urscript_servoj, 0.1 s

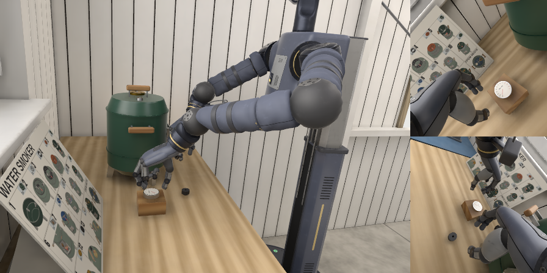R joints 56 12 -79 106 35 -72 39, 430 116 888, 0 -1 -100, 65 76 -1, 43, tips 15 18 124, 24 76 125, 6 76 125, -10 40 66, -21 39 60. L joints 67 66 -93 112 37 -49 63, 517 285 858, 0 -1 -100, -100 7 0, 40, tips 15 -19 125, 23 -74 125, 7 -74 125, -10 -40 66, -22 -40 59. Torso joints 717. Base. Camera 474 1062 1251, -11 -95 -30, -99 9 8
servoj([0.9720, 0.2161, -1.3807, 1.8481, 0.6166, -1.2541, 0.6806]) # right
rq_move(140) # right
set_thumb([0.015, 0.018, 0.124]) # right
set_index([0.024, 0.076, 0.125]) # right
set_middle([0.006, 0.076, 0.125]) # right
set_ring([-0.010, 0.040, 0.066]) # right
set_little([-0.021, 0.039, 0.060]) # right
servoj([1.1680, 1.1555, -1.6248, 1.9600, 0.6485, -0.8484, 1.1039]) # left
rq_move(150) # left
set_thumb([0.015, -0.019, 0.125]) # left
set_index([0.023, -0.074, 0.125]) # left
set_middle([0.007, -0.074, 0.125]) # left
set_ring([-0.010, -0.040, 0.066]) # left
set_little([-0.022, -0.040, 0.059]) # left
set_torso([0.717])
set_base([0.000, 0.000, 0.0000])

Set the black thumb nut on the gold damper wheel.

servoj([0.9056, 0.2042, -1.4279, 1.7523, 0.5775, -1.1233, 0.6105]) # right
set_index([0.023, 0.076, 0.125]) # right
set_ring([-0.010, 0.040, 0.067]) # right
set_base([0.000, 0.000, -0.0002])
